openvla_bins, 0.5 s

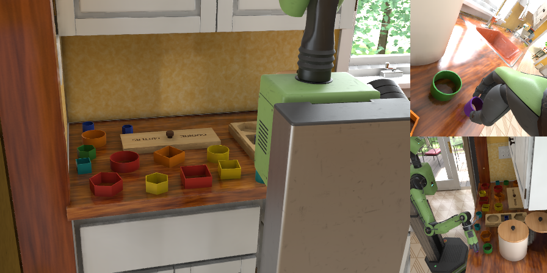R 538 59 1582, -2 92 39, 81 -21 54, 26, tips 14 25 124, 24 66 126, 6 66 125, -10 40 61. Base. Camera 710, 2 -92 -39

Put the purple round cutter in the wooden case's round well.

99 100 120 129 103 117 30 128 128 128 128 128 128 128 128 128 128 129 125 128 128 128
